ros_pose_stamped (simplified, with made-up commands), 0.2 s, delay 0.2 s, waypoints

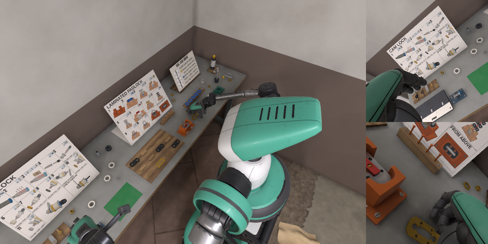R 509 -383 2, 0 -1 -100, 98 22 -1, 26, tips 16 18 107, 16 76 108, 6 43 74, -10 40 66, -21 39 60. L 328 498 381, 0 0 -100, -100 0 0, 96, tips 15 12 123, 21 -106 124, 4 -106 125, -13 -107 122, -28 -104 102. Base. Camera 12 469 1127, 37 -52 -77, -82 -57 0
right_pose: {position: {x: 0.5090, y: -0.3829, z: 0.0022}, orientation: {x: 0.625, y: 0.780, z: -0.005, w: 0.001}}
right_gripper: {position: 0.0263}
right_thumb: {thumb_x: 0.0162, thumb_y: 0.0182, thumb_z: 0.1066}
right_index: {index_x: 0.0161, index_y: 0.0756, index_z: 0.1079}
right_middle: {middle_x: 0.0063, middle_y: 0.0434, middle_z: 0.0743}
right_ring: {ring_x: -0.0101, ring_y: 0.0405, ring_z: 0.0658}
right_little: {little_x: -0.0215, little_y: 0.0391, little_z: 0.0596}
left_pose: {position: {x: 0.3278, y: 0.4977, z: 0.3813}, orientation: {x: -0.707, y: 0.707, z: 0.001, w: 0.000}}
left_gripper: {position: 0.0960}
left_thumb: {thumb_x: 0.0150, thumb_y: 0.0120, thumb_z: 0.1231}
left_index: {index_x: 0.0211, index_y: -0.1057, index_z: 0.1242}
left_middle: {middle_x: 0.0040, middle_y: -0.1062, middle_z: 0.1253}
left_ring: {ring_x: -0.0126, ring_y: -0.1069, ring_z: 0.1215}
left_little: {little_x: -0.0282, little_y: -0.1044, little_z: 0.1022}
base: {forward: 0.0000, left: 0.0000, turn_left: 0.000}

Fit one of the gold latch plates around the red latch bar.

right_pose: {position: {x: 0.5090, y: -0.3831, z: -0.0034}, orientation: {x: 0.629, y: 0.777, z: -0.005, w: 0.001}}
right_gripper: {position: 0.0266}
right_thumb: {thumb_x: 0.0162, thumb_y: 0.0179, thumb_z: 0.1070}
right_index: {index_x: 0.0160, index_y: 0.0757, index_z: 0.1079}
right_middle: {middle_x: 0.0064, middle_y: 0.0434, middle_z: 0.0741}
right_ring: {ring_x: -0.0102, ring_y: 0.0409, ring_z: 0.0658}
right_little: {little_x: -0.0207, little_y: 0.0392, little_z: 0.0587}
left_pose: {position: {x: 0.3280, y: 0.4976, z: 0.3809}, orientation: {x: -0.707, y: 0.707, z: 0.000, w: 0.000}}
base: {forward: -0.0002, left: 0.0001, turn_left: 0.000}
